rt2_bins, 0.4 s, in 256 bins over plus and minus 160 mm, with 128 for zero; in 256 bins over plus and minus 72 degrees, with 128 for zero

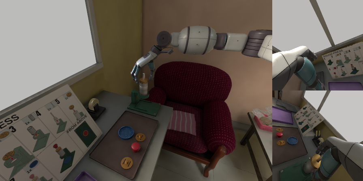R 528 -711 220, 0 -1 -100, 93 37 0, 65, tips 21 15 153, 33 100 155, 9 101 155. L 761 -54 504, 0 0 -100, -100 0 0, 119, tips 22 14 152, 30 -130 154, 6 -130 154. Camera 473 1 584, 12 -84 -53, -99 -14 -1

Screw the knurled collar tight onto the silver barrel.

0 128 128 128 128 128 196 116 128 128 128 128 128 128 128 128 128 128 128 128 128 128 128 0 128 128 128 128 128 128 128 128 128
